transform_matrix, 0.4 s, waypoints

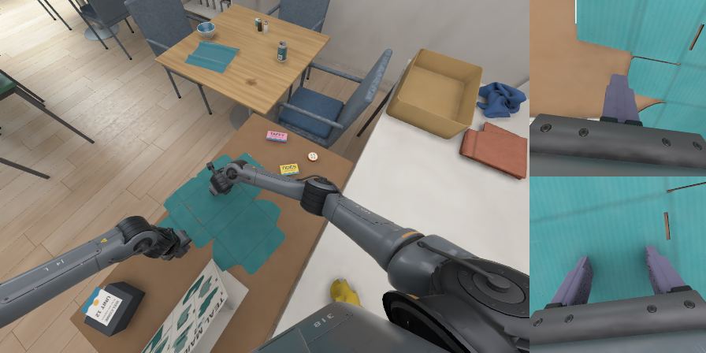R 583 36 19, 35 13 -93, 35 -94 0, 70. L 384 241 54, 0 0 -100, 35 -94 0, 0. Base. Camera 215 -26 809, 38 -18 -91, -42 -91 0
right matrix: 0.869 0.347 0.353 0.583 0.321 -0.938 0.133 0.036 0.377 -0.002 -0.926 0.019; gripper: 0.070
left matrix: 0.938 0.346 -0.001 0.384 0.346 -0.938 0.003 0.241 0.000 -0.003 -1.000 0.054; gripper: 0.000
base: 0.000 0.000 0.000

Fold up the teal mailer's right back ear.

right matrix: 0.869 0.347 0.352 0.583 0.319 -0.938 0.136 0.036 0.378 -0.006 -0.926 0.011
left matrix: 0.941 0.337 0.005 0.383 0.337 -0.942 -0.001 0.241 0.004 0.002 -1.000 0.013
base: 0.000 0.000 0.001
